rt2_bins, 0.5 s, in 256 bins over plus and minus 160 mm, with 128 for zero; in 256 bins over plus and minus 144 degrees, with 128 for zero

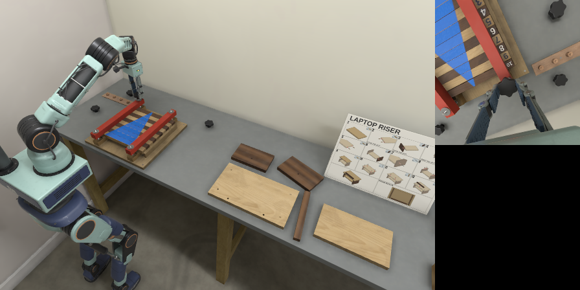R 622 104 133, 0 0 -100, 20 98 0, 42. Base. Camera -329 -909 991, 64 34 -68, 49 -87 2

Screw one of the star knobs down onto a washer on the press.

0 128 128 125 128 128 122 194 128 128 128
